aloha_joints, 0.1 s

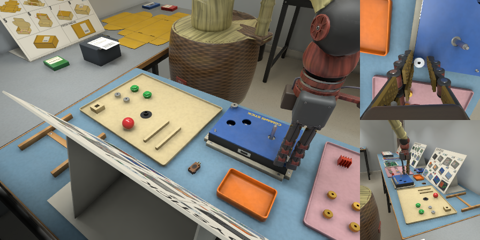R joints -57 24 31 80 0 43 122, 373 523 64, 0 1 -100, -91 -42 0, 25. Torso joints 247. Camera 764 599 457, -51 -55 -66, -72 69 -1
[-0.988, 0.427, 0.546, 1.402, 0.007, 0.756, 2.121, 0.19, 0.247]

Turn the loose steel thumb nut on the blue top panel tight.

[-0.987, 0.431, 0.545, 1.397, 0.010, 0.762, 1.559, 0.19, 0.247]
